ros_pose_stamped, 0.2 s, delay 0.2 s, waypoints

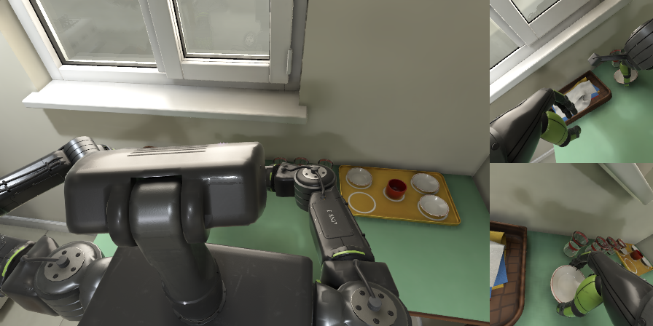R 521 87 41, 8 7 -99, 79 -62 2, 74, tips 15 3 125, 24 94 126, 6 91 125, -10 42 56, -22 42 51. L 409 318 180, 2 -12 -99, -100 5 -2, 21, tips 15 -29 124, 23 -65 126, 7 -65 125, -10 -40 66, -21 -39 60. Base. Camera -108 -97 819, 68 16 -71, 17 -98 -5
right_pose: {position: {x: 0.5208, y: 0.0872, z: 0.0409}, orientation: {x: -0.898, y: -0.437, z: -0.049, w: 0.013}}
right_gripper: {position: 0.0743}
right_thumb: {thumb_x: 0.0147, thumb_y: 0.0034, thumb_z: 0.1245}
right_index: {index_x: 0.0238, index_y: 0.0945, index_z: 0.1258}
right_middle: {middle_x: 0.0063, middle_y: 0.0910, middle_z: 0.1255}
right_ring: {ring_x: -0.0101, ring_y: 0.0424, ring_z: 0.0562}
right_little: {little_x: -0.0220, little_y: 0.0421, little_z: 0.0508}
left_pose: {position: {x: 0.4092, y: 0.3181, z: 0.1800}, orientation: {x: 0.686, y: -0.725, z: 0.051, w: 0.037}}
left_gripper: {position: 0.0209}
left_thumb: {thumb_x: 0.0151, thumb_y: -0.0288, thumb_z: 0.1242}
left_index: {index_x: 0.0235, index_y: -0.0648, index_z: 0.1256}
left_middle: {middle_x: 0.0067, middle_y: -0.0645, middle_z: 0.1252}
left_ring: {ring_x: -0.0099, ring_y: -0.0400, ring_z: 0.0663}
left_little: {little_x: -0.0214, little_y: -0.0391, little_z: 0.0596}
base: {forward: 0.0000, left: 0.0000, turn_left: 0.000}

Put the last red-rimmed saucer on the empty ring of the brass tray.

right_pose: {position: {x: 0.5118, y: 0.0449, z: 0.0537}, orientation: {x: -0.898, y: -0.437, z: -0.049, w: 0.013}}
right_gripper: {position: 0.0594}
right_thumb: {thumb_x: 0.0158, thumb_y: 0.0170, thumb_z: 0.1252}
right_index: {index_x: 0.0233, index_y: 0.0886, index_z: 0.1264}
right_middle: {middle_x: 0.0062, middle_y: 0.0849, middle_z: 0.1252}
right_ring: {ring_x: -0.0096, ring_y: 0.0412, ring_z: 0.0572}
right_little: {little_x: -0.0216, little_y: 0.0422, little_z: 0.0507}
left_pose: {position: {x: 0.4092, y: 0.3177, z: 0.1801}, orientation: {x: 0.685, y: -0.726, z: 0.052, w: 0.039}}
left_gripper: {position: 0.0206}
left_thumb: {thumb_x: 0.0150, thumb_y: -0.0282, thumb_z: 0.1243}
left_index: {index_x: 0.0232, index_y: -0.0654, index_z: 0.1257}
left_middle: {middle_x: 0.0068, middle_y: -0.0646, middle_z: 0.1255}
left_ring: {ring_x: -0.0100, ring_y: -0.0409, ring_z: 0.0657}
left_little: {little_x: -0.0210, little_y: -0.0391, little_z: 0.0594}
base: {forward: -0.0003, left: 0.0006, turn_left: 0.000}
